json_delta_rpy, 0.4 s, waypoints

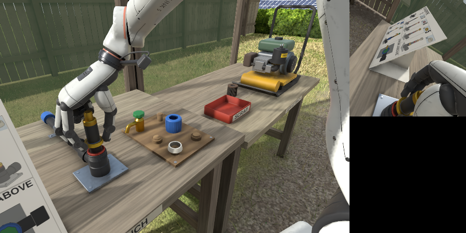R 538 257 118, 0 0 -100, -6 100 0, 38, tips 21 35 176, 34 94 178, 9 96 178, -15 61 79, -31 59 72. Base. Camera 41 266 427, 79 -39 -48, -44 -90 0

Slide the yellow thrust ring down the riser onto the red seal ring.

{"arm": {"position": {"x": 0.0, "y": 0.4, "z": -18.5}, "rotation": {"roll": -0.2, "pitch": 0.0, "yaw": 0.6}, "grip": 0.17, "thumb": {"thumb_x": 0.2, "thumb_y": 12.4, "thumb_z": -2.3}, "index": {"index_x": -0.9, "index_y": -5.5, "index_z": -1.3}, "middle": {"middle_x": 0.0, "middle_y": -5.6, "middle_z": -1.7}, "ring": {"ring_x": -0.4, "ring_y": 0.5, "ring_z": -0.4}, "little": {"little_x": 0.7, "little_y": -0.1, "little_z": 0.0}}, "base": {"forward": -0.1, "left": 0.0, "turn_left": 0.0}}
